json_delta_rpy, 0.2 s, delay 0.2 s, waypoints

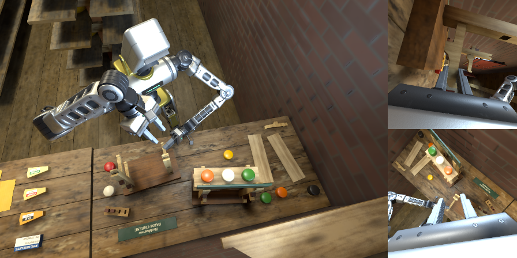R 412 -138 562, 39 20 -90, 46 -89 1, 38. L 295 -85 88, 16 -99 -1, 0 -1 100, 21. Base. Camera 667 -215 1119, -32 29 -90, 61 79 4

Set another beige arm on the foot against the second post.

{"right": {"position": {"x": 0.0, "y": -0.2, "z": 0.0}}, "left": {"position": {"x": 10.4, "y": -2.9, "z": 0.0}, "rotation": {"roll": 0.0, "pitch": 0.0, "yaw": 0.1}, "grip": 0.00}, "base": {"forward": -0.2, "left": 0.0, "turn_left": 0.0}}
